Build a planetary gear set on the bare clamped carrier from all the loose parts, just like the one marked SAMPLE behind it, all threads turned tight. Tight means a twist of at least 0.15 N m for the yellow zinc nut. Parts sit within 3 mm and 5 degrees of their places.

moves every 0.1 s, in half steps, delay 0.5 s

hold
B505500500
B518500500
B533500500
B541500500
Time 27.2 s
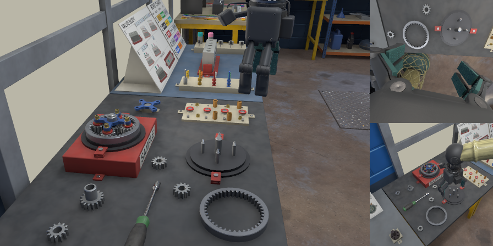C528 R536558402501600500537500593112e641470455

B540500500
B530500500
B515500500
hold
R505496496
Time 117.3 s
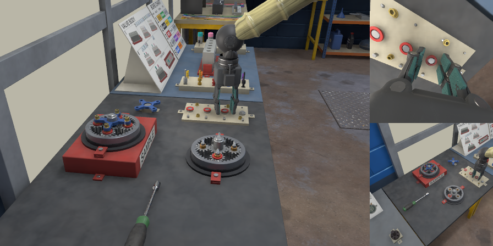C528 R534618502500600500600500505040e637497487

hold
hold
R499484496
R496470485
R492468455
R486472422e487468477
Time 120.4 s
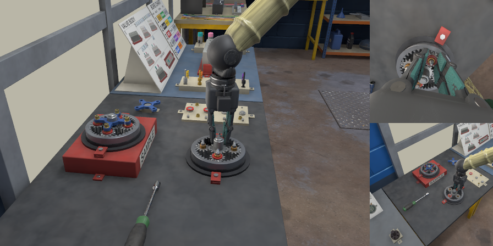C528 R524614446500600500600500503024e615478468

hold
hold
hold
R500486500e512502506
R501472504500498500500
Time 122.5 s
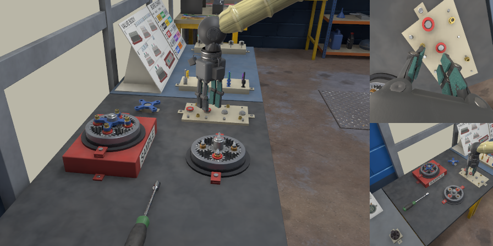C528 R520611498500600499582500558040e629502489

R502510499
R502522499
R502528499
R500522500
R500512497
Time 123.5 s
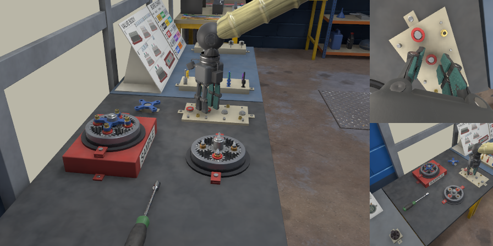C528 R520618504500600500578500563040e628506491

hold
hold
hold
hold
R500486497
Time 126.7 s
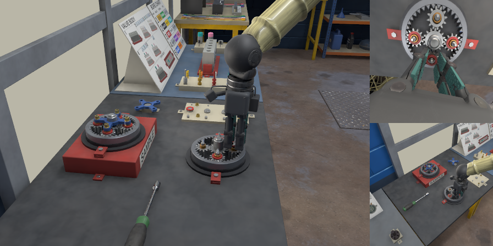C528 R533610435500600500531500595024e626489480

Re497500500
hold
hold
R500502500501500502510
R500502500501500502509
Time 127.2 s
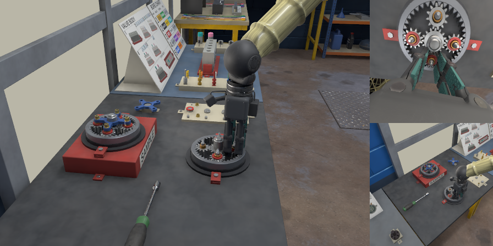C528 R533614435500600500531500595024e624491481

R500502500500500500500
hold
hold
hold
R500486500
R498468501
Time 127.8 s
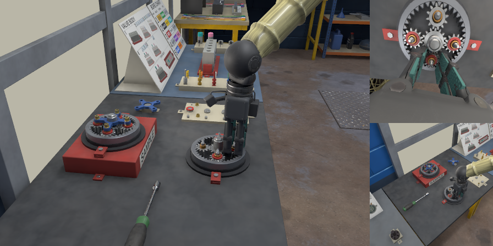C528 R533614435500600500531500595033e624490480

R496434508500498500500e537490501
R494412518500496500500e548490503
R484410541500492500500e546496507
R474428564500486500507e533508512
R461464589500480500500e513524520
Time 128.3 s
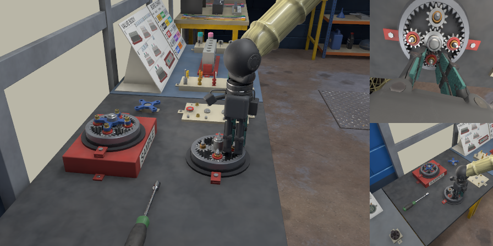C528 R533612435500600500531500595033e624490480

R456496606500478500500e497536525
R454524613502476499500e484542525
R453538611503476500500e476546524
R454544610503476500500e472548522
R457544610503476500500e471546521
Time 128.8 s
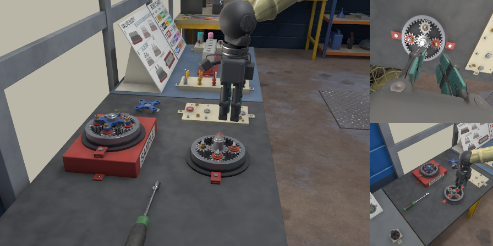C528 R529592446500600500523500597039e635489482

R457546610501478502500e466546519
R456546609501478502500e464546516
R457542603503478500500e463544511
R462538594504480502500
R472528568502486503500
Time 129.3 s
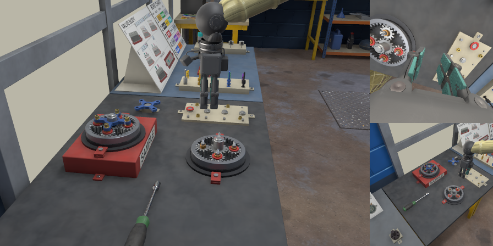C528 R517600475501600499501501600040e631500488

R484516541501492502500
R492506519503496500500
hold
hold
hold
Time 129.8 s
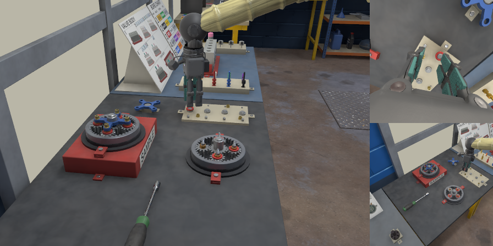C528 R506611502501600499482501598040e621512492

R499510498
R500522497
R500528497
R502526499
R500514500
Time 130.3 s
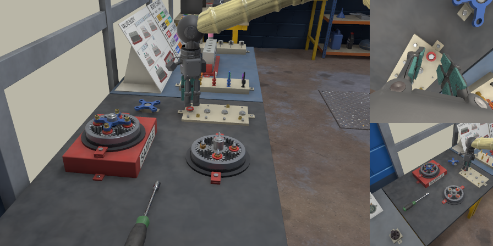C528 R505612506500600500480500598040e618514492

hold
hold
R500498497500500500460
hold
hold
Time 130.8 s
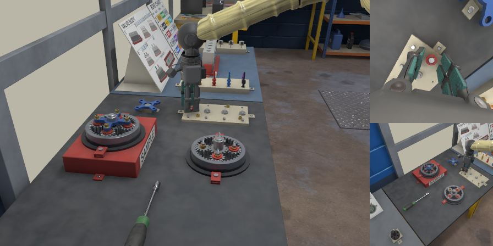C528 R505618506500600500480500598040e617516493

hold
hold
hold
R500482497
R501466489e513490500
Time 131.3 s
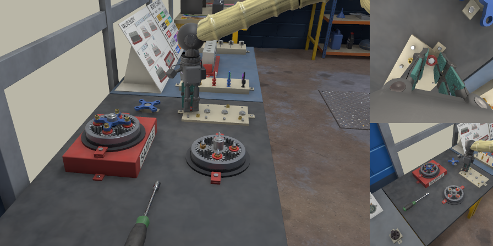C528 R505618506500600500480500598024e617516493

R504458463500502500500e516482498
R508464433500504500500e515474493
R511472397500508500500e512464486
R513480375500510500500e505460481
R514482366499510498500e498460478
R514482366497508500500e493460478
R514484366497508500500e487458474
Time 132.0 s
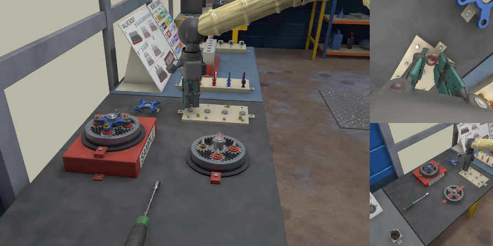C528 R505613502500600500480500598024e619514492

R514484366497510500500e481458469
R513484372499510498500e478460469
R513486385499508498500e475466469
R510502416497506500500
R506520449497504500500
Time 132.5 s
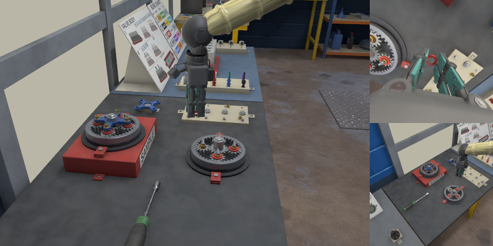C528 R508607471500600501488499599024e620503487

R501532479
R499534496
R499522498
hold
hold
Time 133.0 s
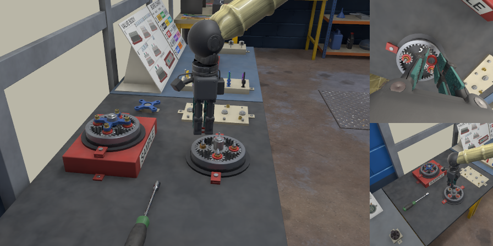C528 R512604440500600501496499600024e614493479

hold
R502506499
R502514499
R500516497e492510503
R499514498
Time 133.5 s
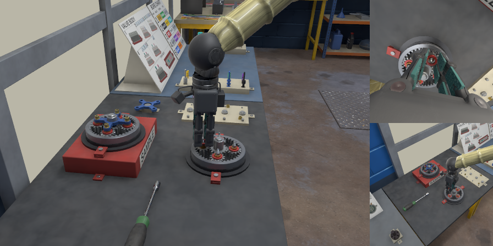C528 R512610438500600500496500600024e610494478

R500510500
hold
hold
R500500497500500500510
R499500498500500500509
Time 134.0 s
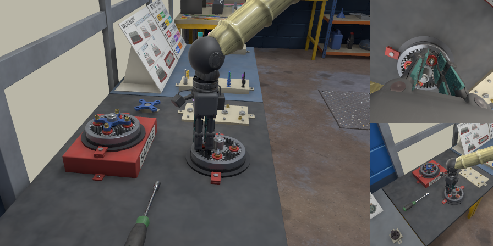C528 R512613437500600500496500600024e609495479

hold
hold
hold
hold
hold
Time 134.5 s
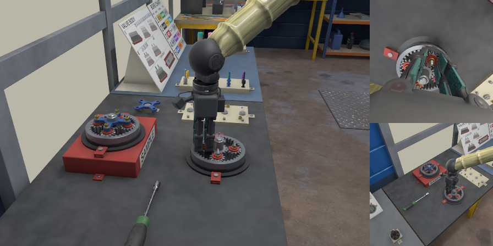C528 R512614438500600500496500600033e609495479

R500484500
R498466504
R489448519500496500500
R477446539500490500540e517502509
R458468566500484500540e502522516
R442494592500478500540e486536518
R435512605502476499540e472544517
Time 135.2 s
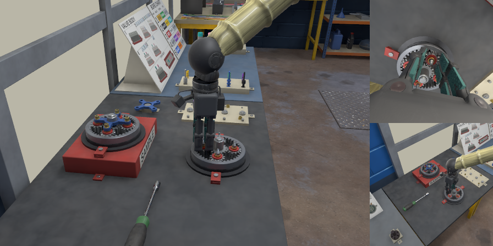C528 R512612438500600500496500600033e609495479

R433516609503474500536e466548514
R432516610501474502500e463550511
R432516610501474502500e458550508
R432518610503474500500e451550503
R432518610504474502500e446552499
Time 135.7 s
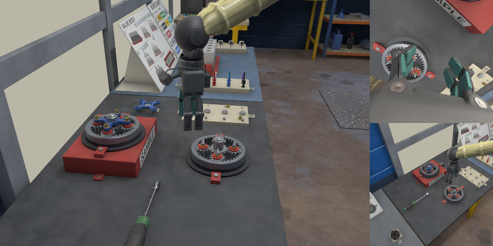C528 R502604454500600499483501598081e611498481

R432518610504474502500e442556495
R433516609502474503500
R440516598501476502500
R449516581503482500500
R466520550504488502500
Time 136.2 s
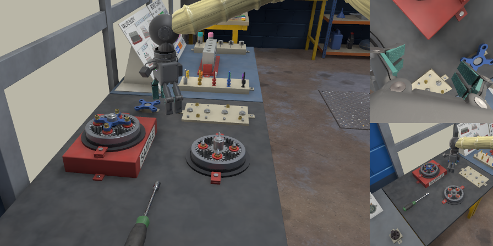C528 R484608484501600499459501591112e600511484

R483522524
R496514508
R498504501
hold
hold
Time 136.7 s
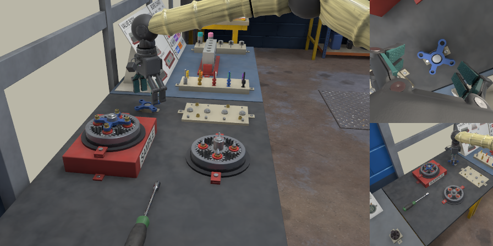C528 R469613509501600499442502581112e584526481

R502510499500498500500
R503522498
R500528497
R500524497
R500514497e501510504
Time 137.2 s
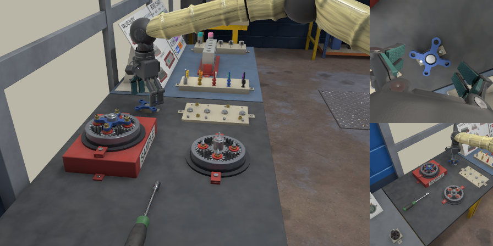C528 R467616511500600500440500580112e581529480

Re501508504
hold
hold
R499498498500500500460
R500498500500500500460
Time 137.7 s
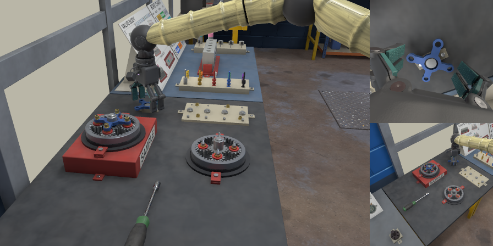C528 R468622510500600500440500580112e581531480

R500500500500500500460
R502500499500500500460
R500500497500500500490
R499500498502500499490
R499500498503500500490
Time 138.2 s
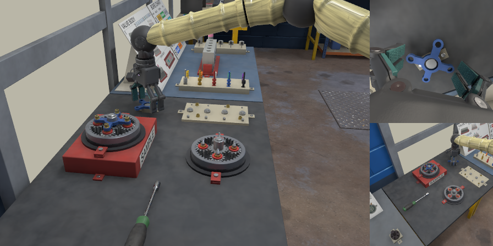C528 R467622511500600500440500580107e581532481

hold
hold
hold
hold
R502486499500500500500
R503470495
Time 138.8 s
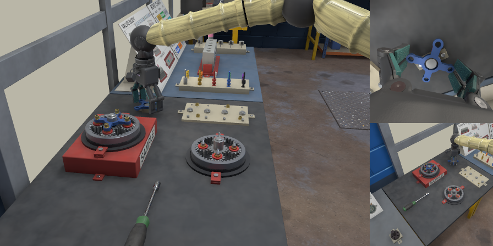C528 R467621510500600500440500580099e581532481

R514456482500494500500
R526454462500488500500
R546466436500482500500e559458522
R563480415499476498500e571462528
R571486403499472498500
R573486399497470500500
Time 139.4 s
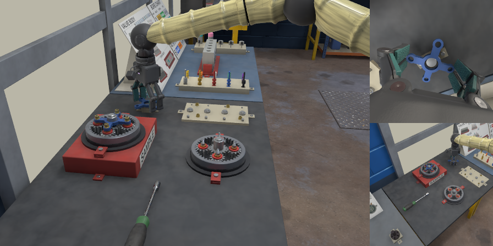C528 R468619510500600500440500580099e582530481

R575486398498470497500e565470518
R576488396498470497500e559478517
R575488398498468497500e557480514
R575488398499468498500e551482510
R575486398499470498500e546482507
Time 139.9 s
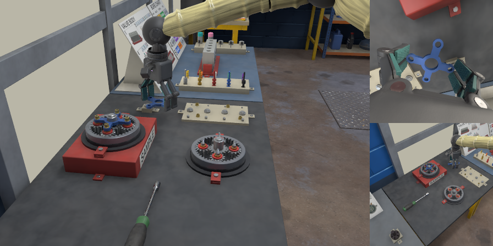C528 R481611493499600501426499568099e597519486

R575486398499470498500e541484506
R573488399498470497500e534486504
R571490403498472497500e527488502
R559494420499476498500e521490501
R544498440499482498500e511494501
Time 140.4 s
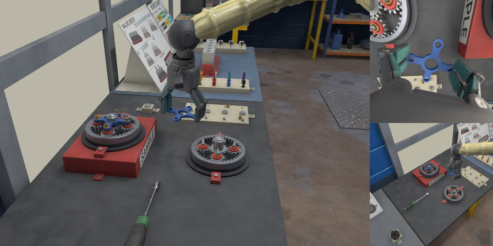C528 R501608466499600501410499544099e614512490

R525512465499490498500e500502500
R509522485499496498500e493508501
R502518496499498498500
hold
hold
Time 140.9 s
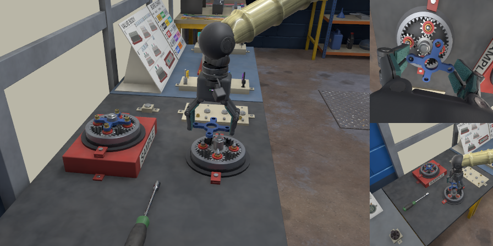C528 R519605441499600501402499519099e623508491

hold
R499506498
R497512500
R499520498
R499524498
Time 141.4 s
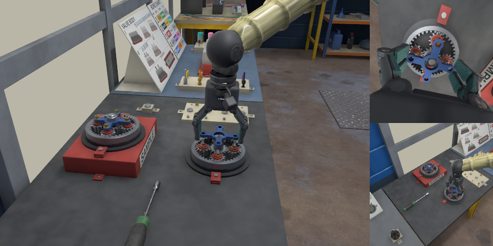C528 R523608436500600500401500514099e623508491

R500524500
R500522500
hold
hold
hold
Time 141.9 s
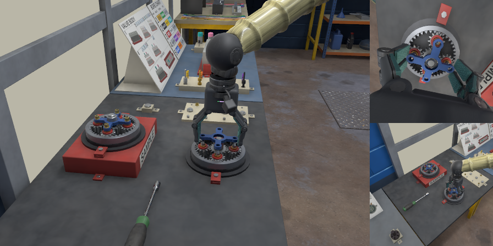C528 R522611436500600500401500514099e621509491

R502502499500500500511
hold
R499500498
hold
hold
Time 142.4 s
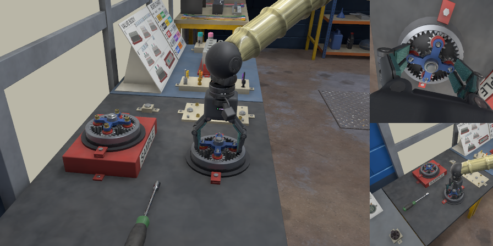C528 R522615436500600500401500514099e620510491

hold
R500484500
R501468502e515496503
R504446515500498500500e531494506
R509436534500496500460e545494508
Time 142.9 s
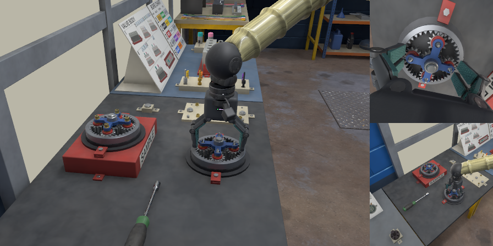C528 R522615436500600500401500514110e620510491

R511450563500492500460e556506517
R515474587500490500460e561524523
R519500608500488500460e565536528
R523516617502488499460e562544527
R523520619502486499500e558546525
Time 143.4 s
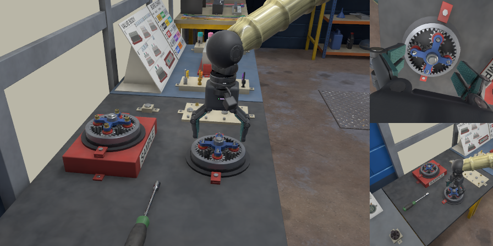C528 R523607439500600500401500513110e623509491

R522520618502486499500e553544522
R522522618503486500500e546540517
R522522618503486500500e544536514
R523520619503488500500e537536511
R523520619502488499500e531536511
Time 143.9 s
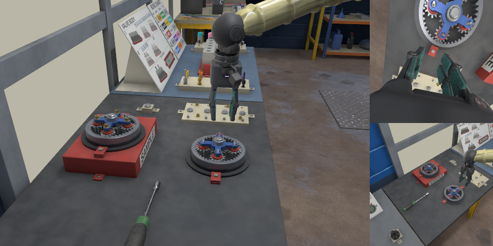C528 R528604465500600499400500503036e640516497

R521520611502488499500
R517518599503488500500
R513512571503492500500
R508506542503494500500
R502500519
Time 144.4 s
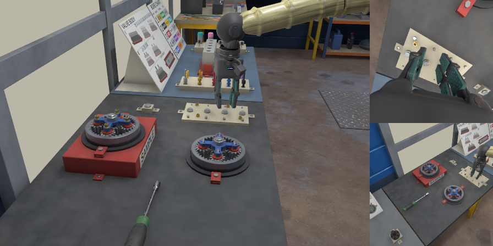C528 R534609497500600499400500491035e652527502

hold
hold
hold
R500512500500504500485
R502524499500508500500
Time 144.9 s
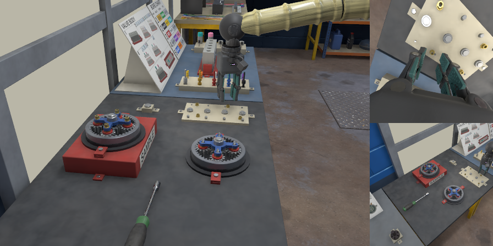C528 R538613517500600500402500482035e657532503

R502530499
R500526497
R499514498
hold
R500500500500502500500
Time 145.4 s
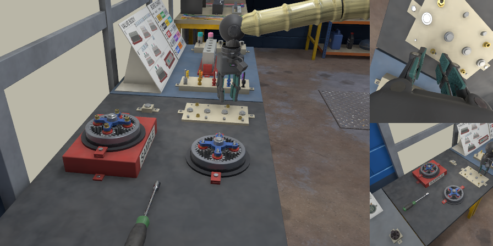C528 R538614517500600500401500484030e656532503

R500500500500502500480
hold
hold
hold
hold
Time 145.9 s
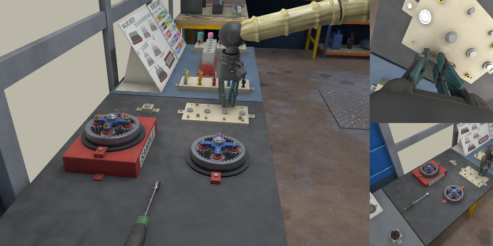C528 R538619517500600500401500486019e656533504

hold
R501482494
R500466487500498500500e507498499
R496460460500494500500e506492498
R494466428500492500500e500488497
R489472396502488499500e493480495
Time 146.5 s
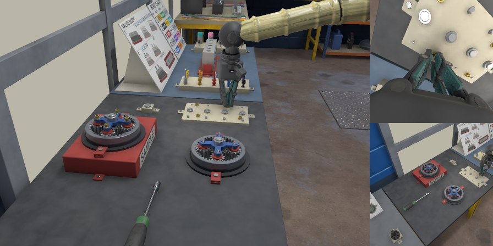C528 R538619517500600500401500487009e656533504

R488478375500486500500e485478494
R487480365499486498500e477474493
R489480363497486500500e471472492
R490482365497484500500e464468490
R489482363497484500500e456462486
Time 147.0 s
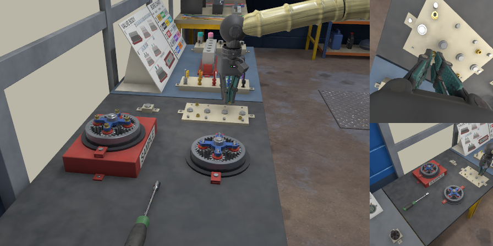C528 R538612509500600500401500483009e657532503

R487482365497484500500e448458483
R487482367497486500500e444458481
R490484381498486501500e445462479
R492490399500488500500e449468481
R495504435e462484487
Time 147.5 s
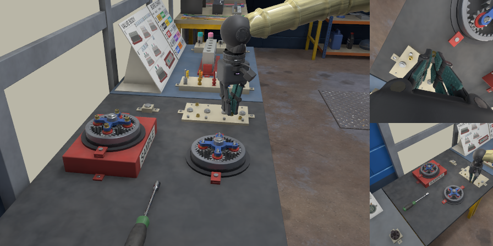C528 R535607475500600501405500470009e650524501

R497516467497498500500e478496495
R498514488
hold
hold
hold
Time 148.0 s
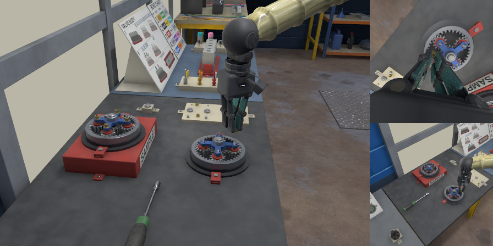C528 R532603442500600501409500458009e636513496

R500506500
R500512500
R500514500
R500512500
R499508498
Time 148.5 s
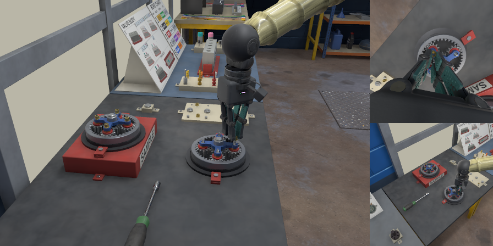C528 R531605438500600500410500457009e633513495

R500504497
hold
hold
R504502499500542500500
R510502500500586500500e508488497
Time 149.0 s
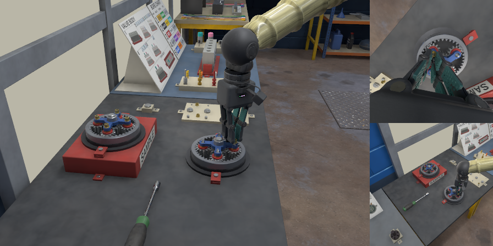C528 R531608438500600500410500457009e632513495

R514502499500604500500e510488497
R515502496497606500500e507484492
R513502494497606500500e505478491
R511500491499604498500e501476489
R510500490499602498500e497474487
R507500487499600498500e496472485
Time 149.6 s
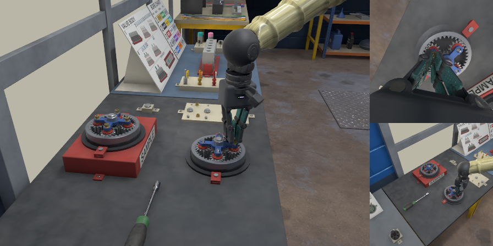C528 R532608439499600500401500486009e633512495

R504500486497600500500e492470483
R503500485497600500500e491468482
R500500484497602500500e488464479
R498500484497604500500e485464474
R496500485497604500500e482462471
